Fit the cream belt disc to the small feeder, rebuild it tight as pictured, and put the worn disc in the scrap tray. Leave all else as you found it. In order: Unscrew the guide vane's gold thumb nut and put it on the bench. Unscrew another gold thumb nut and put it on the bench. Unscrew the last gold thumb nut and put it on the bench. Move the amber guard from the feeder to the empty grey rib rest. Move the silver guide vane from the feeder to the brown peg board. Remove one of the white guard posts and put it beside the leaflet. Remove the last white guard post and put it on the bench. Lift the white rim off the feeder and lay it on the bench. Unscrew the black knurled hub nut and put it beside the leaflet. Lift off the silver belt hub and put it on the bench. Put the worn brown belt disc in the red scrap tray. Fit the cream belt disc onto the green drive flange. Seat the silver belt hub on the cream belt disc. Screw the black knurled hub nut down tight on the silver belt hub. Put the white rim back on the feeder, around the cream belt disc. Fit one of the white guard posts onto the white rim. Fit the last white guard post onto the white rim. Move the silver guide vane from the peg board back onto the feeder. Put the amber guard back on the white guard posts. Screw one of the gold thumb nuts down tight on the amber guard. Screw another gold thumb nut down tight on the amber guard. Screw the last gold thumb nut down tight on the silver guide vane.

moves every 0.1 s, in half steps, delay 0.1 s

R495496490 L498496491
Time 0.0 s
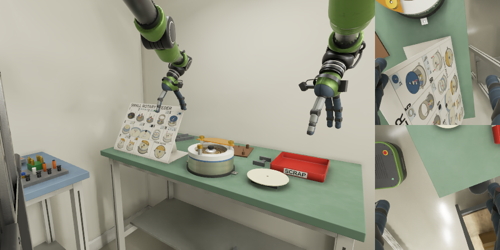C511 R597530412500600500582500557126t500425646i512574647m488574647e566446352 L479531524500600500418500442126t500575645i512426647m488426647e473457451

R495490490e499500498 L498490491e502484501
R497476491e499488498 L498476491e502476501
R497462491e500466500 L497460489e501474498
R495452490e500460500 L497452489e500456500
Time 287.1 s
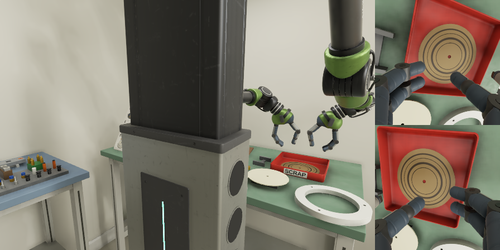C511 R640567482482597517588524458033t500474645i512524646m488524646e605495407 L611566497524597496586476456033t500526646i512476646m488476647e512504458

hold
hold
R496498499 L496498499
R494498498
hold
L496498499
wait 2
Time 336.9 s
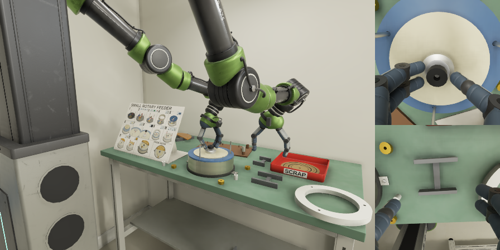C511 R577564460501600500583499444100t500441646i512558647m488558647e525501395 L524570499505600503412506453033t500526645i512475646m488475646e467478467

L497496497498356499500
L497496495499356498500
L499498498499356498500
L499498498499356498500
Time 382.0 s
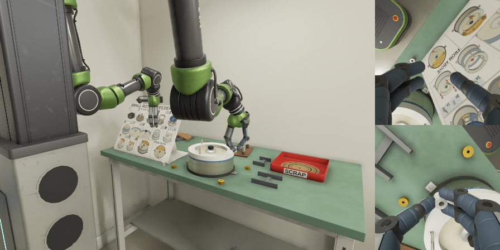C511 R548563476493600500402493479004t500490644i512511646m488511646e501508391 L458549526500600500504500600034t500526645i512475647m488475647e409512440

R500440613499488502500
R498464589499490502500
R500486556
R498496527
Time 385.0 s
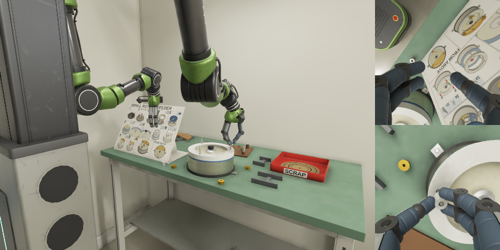C511 R548566496492600498404492472003t500490644i512510646m488510646e507499411 L458549527500600500504500600034t500526645i512475647m488475647e409512440

R501520498
hold
R499504498
hold
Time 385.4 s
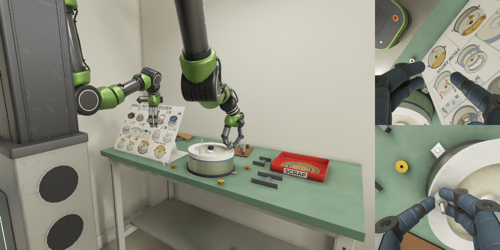C511 R548570496492600498404492472003t500490644i512510646m488511646e507499411 L458549527500600500504500600034t500526645i512475647m488475647e409512440

hold
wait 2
Rt500506498i500495498m500495498 L507518485500490500500t500499500i500501500m500502500
Rt500498499i500502499m500502499 L514540473498480499500t500494499i500504499m500505499
R499498498t500490501i500509500m500509500 L522568454496466501500t500498500i500501500m500502500
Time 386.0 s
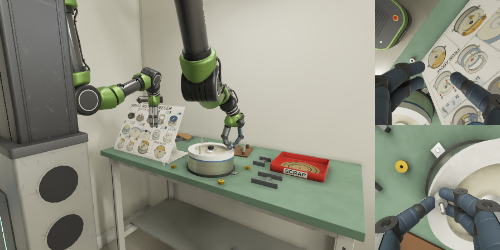C511 R548570496492600498404492472004t500490644i512510646m488511646e507499412 L459550526500600500503500600033t500526645i512475647m488475647e409512440

R499494496t500488501i500511501m500511501 L529586444494456500500t500494498i500505499m500505499
R501476498t500489501i500511501m500511501 L534600435494450500500t500499500i500501500m500501500
R501456498t500494500i500506500m500506500 L535606431494446498500t500494499i500505499m500505499
R501438498t500498500i500502500m500502500 L532602436494448498500t500502501i500499500m500499500
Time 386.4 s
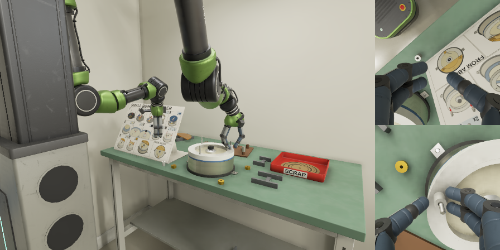C511 R548569496493600498404492472025t500479645i512520646m488520647e507499411 L463563518500600497481503598024t500520644i512479646m488479646e409512438

R504432493 L527592445495454496500i500499501
R528442469501500498500 L520578462497468497500m500498501
R555460441501500496500 L511566476
R583480410502500494500 L506542487
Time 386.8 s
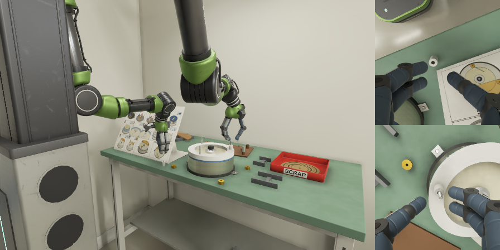C511 R550559495493600499404493472029t500476645i512523646m488523647e507500409 L468580509503600494455507589026t500522645i512479647m488479646e411512439

R601492394502500492500 L502520494
R609498387500500492500 L501504496
R607500388500500492500
R594500401500500492500
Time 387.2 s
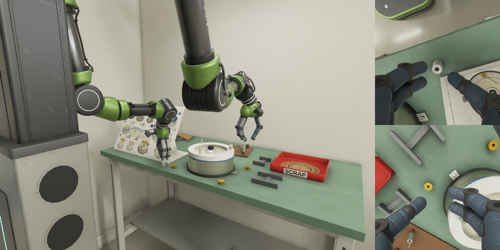C511 R565556480496600500404497472029t500476645i512522646m488523647e509504399 L469585508503600494453507588027t500522645i512478647m488479647e411511440

R577500419
R547500447
R523500473
hold
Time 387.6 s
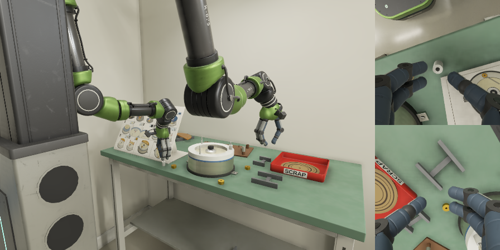C511 R579557465500600500404500472029t500476645i512522646m488523647e511506391 L469585507503600494453507588027t500522645i512478647m488479647e411511440

hold
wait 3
R498498499
hold
hold
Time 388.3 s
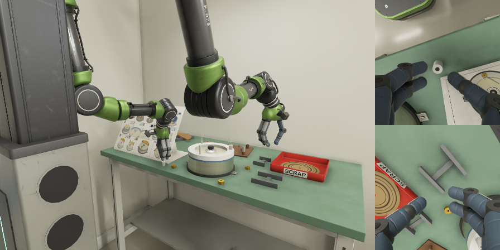C511 R580557464500600500404500472029t500476645i512522646m488523647e511507391 L469585507503600494453507588027t500522645i512478647m488479647e411511440

L498514499
L498526499
L498538499
L498538499
L498528499
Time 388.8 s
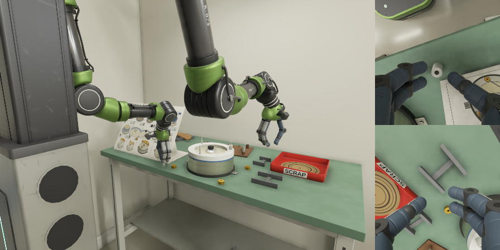C511 R580557465500600500404500472029t500476645i512522646m488523647e511507391 L469589508503600494453507588027t500522645i512478647m488479647e412511440

hold
hold
hold
hold
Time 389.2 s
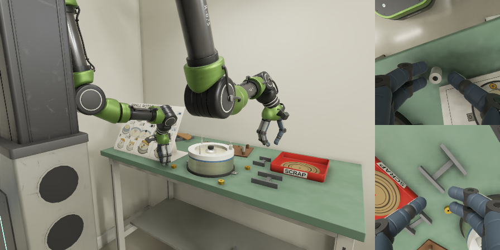C511 R580557465500600500404500472029t500476645i512522646m488523647e511507391 L469592508503600494453507588027t500522645i512478647m488479647e413511441

Lt500496501i500506500m500505500
hold
Lt500495500i500506500m500506500
Lt500494500i500506500m500506500
Lt500494500i500506500m500506500
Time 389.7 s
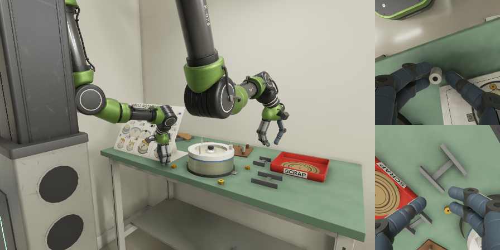C511 R580557465500600500404500472029t500476645i512522646m488523647e511507391 L469592508503600494453507588018t500518646i512484647m488483647e413511441

Lt500494500i500506500m500506500
Lt500494500i500506500m500506500
Lt500499500i500506500m500501500
Lt500496498i500503498m500503498
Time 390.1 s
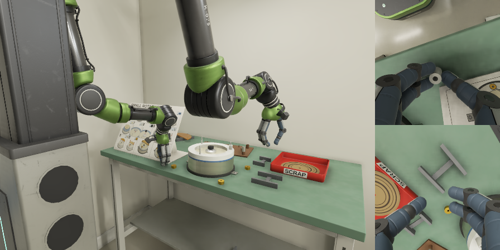C511 R580557465500600500404500472029t500476645i512522646m488523647e511507391 L469592508503600494453507588007t500513646i512489647m488489647e413511441

Lt500492496i500505497m500506497
Lt500490496i500505497m500507497
Lt500493497m500505498
L499484498m500506498
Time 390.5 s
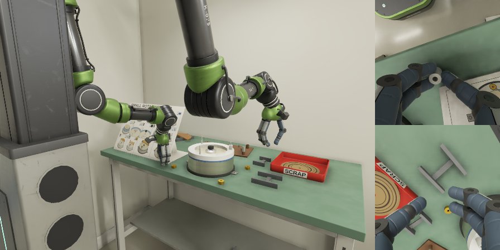C511 R580557465500600500404500472029t500476645i512522646m488523647e511507391 L469592508503600494453507588005t500512645i512490647m488489647e413511441

L499460498t500493497
L499430498
L500406500
L498390499i500506497
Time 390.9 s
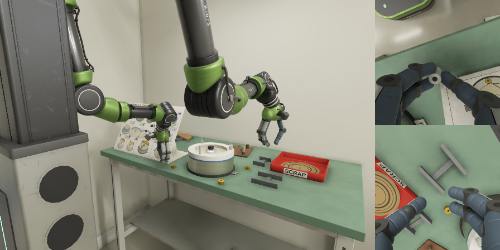C511 R580557465500600500404500472029t500476645i512522646m488523647e511507391 L469587508503600494453507588005t500511645i512490647m488489647e411511440

L498384499t500492497i500507497m500507497
L506382500t500491496i500508497m500508497
L524382505
L557398513499506502500
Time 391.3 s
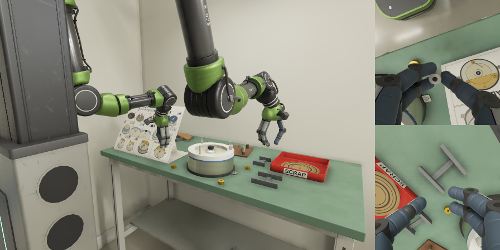C511 R580557464500600500404500472029t500476645i512522646m488523647e511507391 L469568508503600494453507588004t500511645i512490647m488490647e410512439

L595424524499512502500
L628452534499516502500
L647472538498518499500
L653482540498518499500
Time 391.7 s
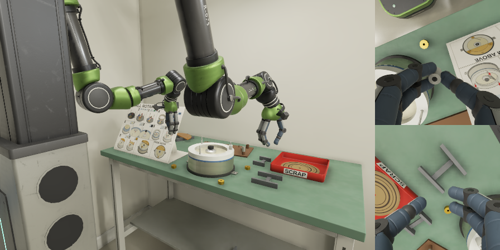C511 R580557465500600500404500472029t500476645i512522646m488523647e511507391 L482554511502600494458506590004t500511645i512490647m488490647e421509446

L652486537501518498500
L632492533501514498500
L601506524501512498500
L562514515
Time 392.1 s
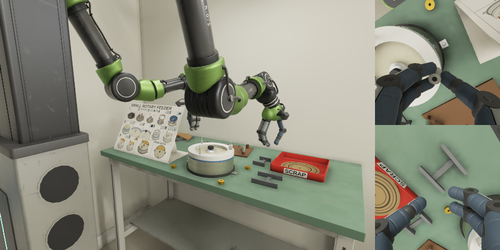C511 R581557465500600500404500472029t500476645i512522646m488523647e511507391 L508552518501600493467507594004t500511645i512490647m488490647e441501457

R496498499 L529512507
hold
hold
hold
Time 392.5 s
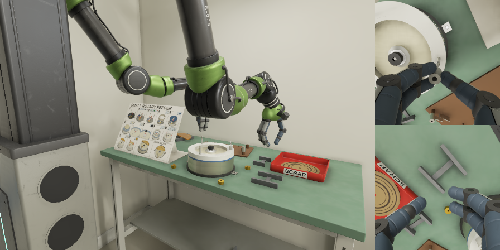C511 R580557464500600500404500472029t500476645i512522646m488523647e511507391 L516554520501600493470507595004t500511645i512490647m488490647e447496461

hold
L498510499
L498520499
L498526499499500498500
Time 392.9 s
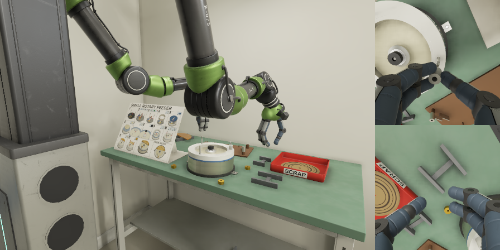C511 R580557465500600500404500472029t500476645i512522646m488523647e511507391 L516554520502600493470507595004t500511645i512490647m488490647e447496461

L496524499
L496518499
L496514499
L498512499
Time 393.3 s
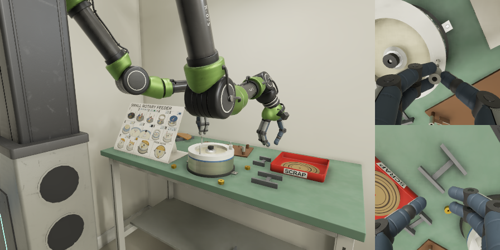C511 R580557465500600500404500472029t500476645i512522646m488523647e511507391 L516559521503600492470508595004t500511645i512490647m488490647e447497461

L498510499
L499508498
hold
hold
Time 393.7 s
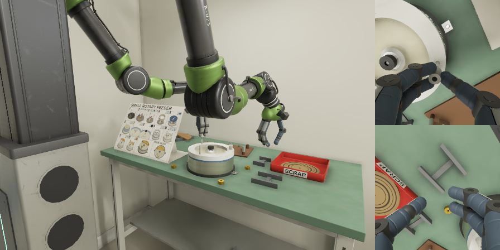C511 R580557465500600500404500472029t500476645i512522646m488523647e511507391 L516561521503600492470508595004t500511645i512490647m488490647e447496461

hold
hold
L498504499
L496510499
L496520499
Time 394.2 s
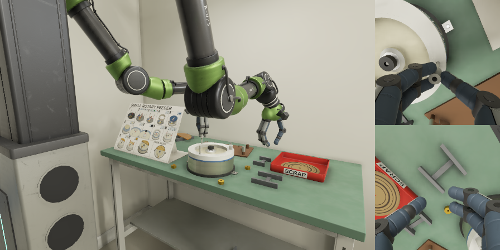C511 R580557465500600500404500472029t500476645i512522646m488523647e511507391 L516562520503600492470508595004t500511645i512490647m488490647e447496461

L496526499
L498532499
L498532499
L498526499
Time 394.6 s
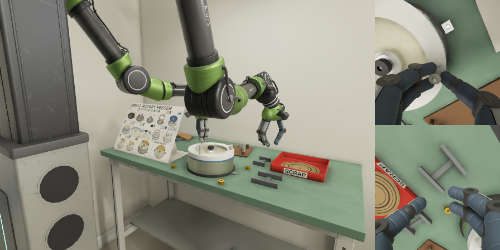C511 R580557465500600500404500472029t500476645i512522646m488523647e511507391 L516566520502600492470508595004t500511645i512490647m488490647e447496461

L498520499
hold
hold
hold
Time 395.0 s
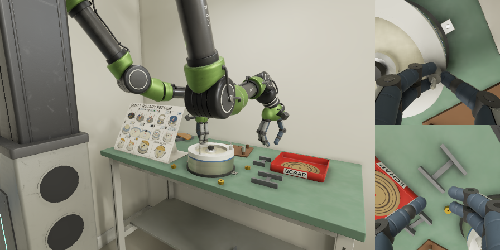C511 R580557465500600500404500472029t500476645i512522646m488523647e511507391 L516570521503600492470508595004t500511645i512490647m488490647e448496462

Lt500494498i500506497m500507497
Lt500498499i500502499m500502499
Lt500501500i500499500m500499500
Lt500502500i500498500m500498500
Lt500503500i500497500m500497500
Lt500504500i500496500m500496500
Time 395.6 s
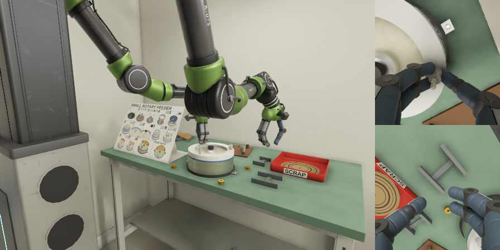C511 R580557465500600500404500472029t500476645i512522646m488523647e511507391 L516570520503600492470508595008t500513645i512488647m488488647e448496462

Lt500512500i500487500m500488500
Lt500519500i500480500m500481500
Lt500524500i500475500m500476500
Lt500526500i500473500m500473500
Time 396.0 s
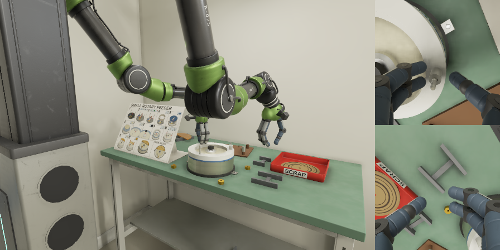C511 R580557465500600500404500472029t500476645i512522646m488523647e511507391 L516570520503600492470508595038t500528646i512474647m488474647e448496462

Lt500521500i500478500m500478500
hold
hold
hold
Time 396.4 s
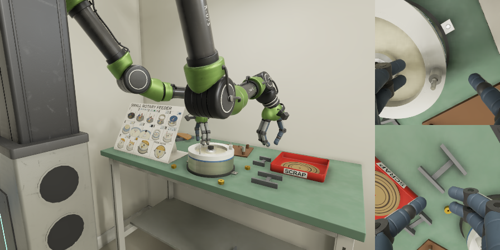C511 R580557465500600500404500472029t500476645i512522646m488523647e511507391 L516570520503600492470508595086t500552646i512449647m488449647e448496462

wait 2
L498494499
L498476499
L496456499
L496440499
L498428499
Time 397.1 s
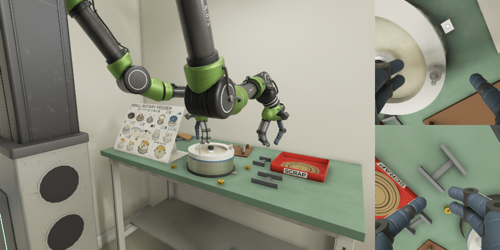C511 R580557465500600500404500472029t500476645i512522646m488523647e511507391 L516567521503600492470508595088t500553646i512448647m488448647e448496461

L502414501501500498500
L507402504503500497500
L516390511507500492500
L524384518510500486500
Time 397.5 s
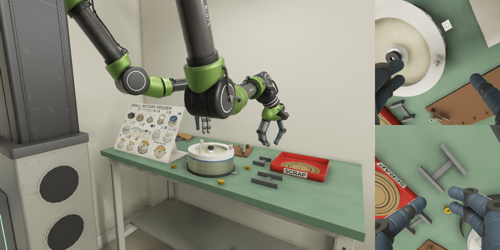C511 R580557465500600500404500472029t500476645i512522646m488523647e511507391 L516553521504600493470508595088t500553646i512448647m488448647e447497461

L528378525513500483500
L527378529514498481500
L516386536514488481500
L508402542512474481500
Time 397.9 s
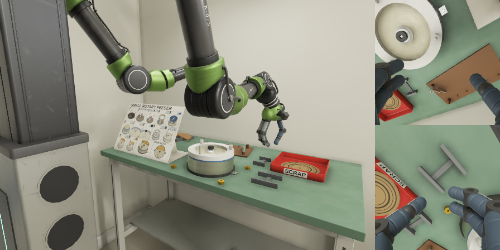C511 R580557465500600500404500472029t500476645i512522646m488523647e511507391 L521534525512599500470504595088t500553646i512448647m488448647e448496462

L504430543507452477500
L508454542504432472500
L511474541499418468500
L513482541498414466500
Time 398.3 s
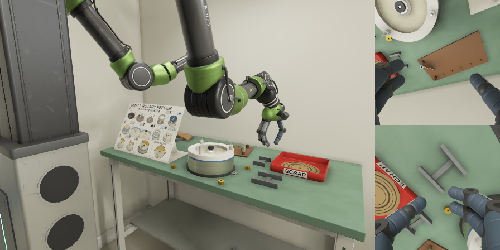C511 R580557465500600500404500472029t500476645i512522646m488523647e511507391 L523520532524597510450504586088t500553646i512448647m488448647e451493465

L510484543494414465500
L510486543493414462500
L507488546489416461500
L504490549487414459500
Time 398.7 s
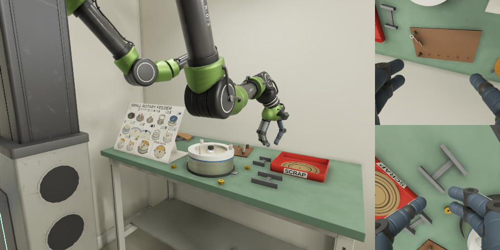C511 R580557465500600500404500472029t500476645i512522646m488523647e511507391 L526518540535591522417520552088t500553646i512448647m488448647e454489469

L498490554482408455500
L493490558476400449500
L486490561470396445500
L480488559467394442500
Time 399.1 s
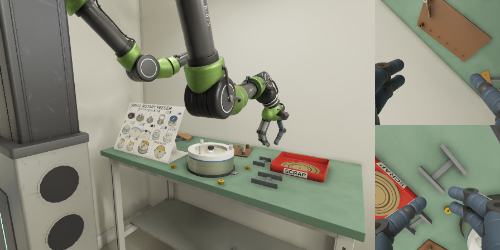C511 R580557465500600500404500472029t500476645i512522646m488523647e510507391 L527516549543583535411545502088t500553646i512448647m488448647e454485475

L472486552463394443500
L462484543458396446500
L453482532452396450500
L443484523447398455500
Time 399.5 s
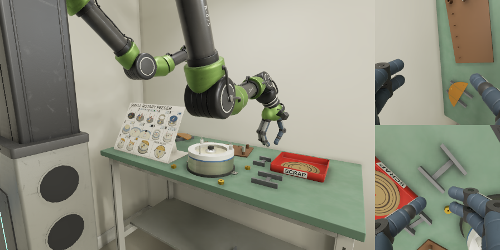C511 R580557465500600500404500472029t500476645i512522646m488523647e510507391 L523514559544577547447564444088t500553646i512448647m488448647e450483482

L431486507441396459500
L420486495438396465500
L410486479435392472500
L406488472434390478500
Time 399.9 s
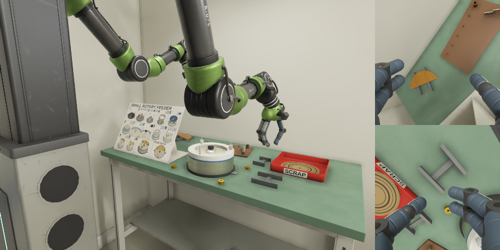C511 R580557465500600500404500472029t500476645i512522646m488523647e510507391 L512512561535582546507546412088t500553646i512448647m488448647e442486485

L405488467436388483500
L409488469439386486500
L413488470445382488500
L416488468448380491500
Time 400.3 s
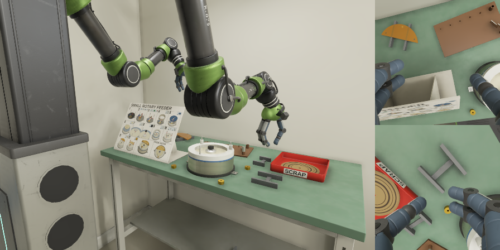C511 R580557465500600500404500472029t500476645i512522646m488523647e510507391 L497510556520593531566511426088t500553646i512448647m488448647e433491484

L418492467454378494500
L420494468458378500500
L425500465463380506500
L431502467466390509500
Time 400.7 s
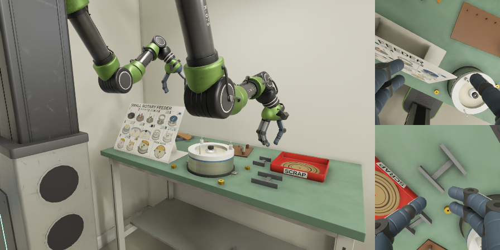C511 R580557465500600500404500472029t500476645i512522646m488523647e511507391 L482509551508599513599494486088t500553646i512448647m488448647e426497478

L453502475477424508500
L475500484488460505500
hold
hold
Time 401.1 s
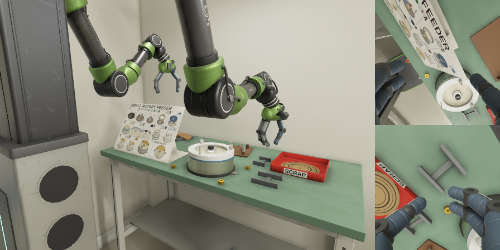C511 R580557465500600500404500472029t500476645i512522646m488523647e511507391 L473509547501600500593499536088t500553646i512448647m488448647e424500475

hold
L499500498500500500500
hold
B503499500
L499498498 B510499500
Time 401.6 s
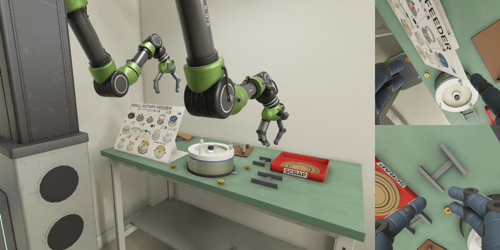C511 R580557465500600500404500472029t500476645i512522646m488523647e511507391 L473510546500600500593500537088t500553646i512448647m488448647e424500474

B521499500
B531499500
B540498500
B545498500
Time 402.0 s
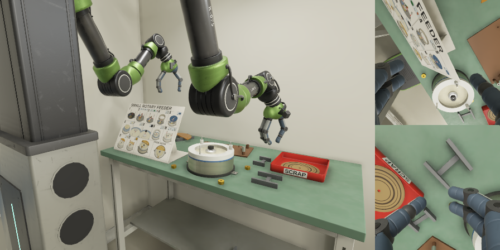C511 R585556470500600500404500472029t500476645i512522646m488523647e516506397 L477509551501600500593499537088t500553646i512448647m488448647e429500480

R502502501500500500500 B548498500
B547498500
B544498500
B538498500
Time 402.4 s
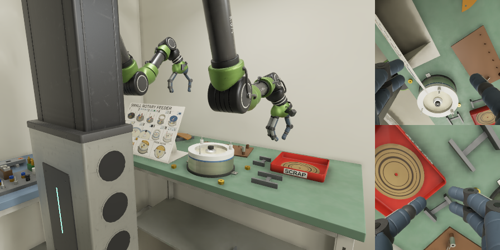C511 R598557486500600500404500472029t500476645i512522646m488523647e528507412 L491510568500600499593500537088t500553646i512448647m488448647e442500495

B530498500
B520499500
B509500500
hold
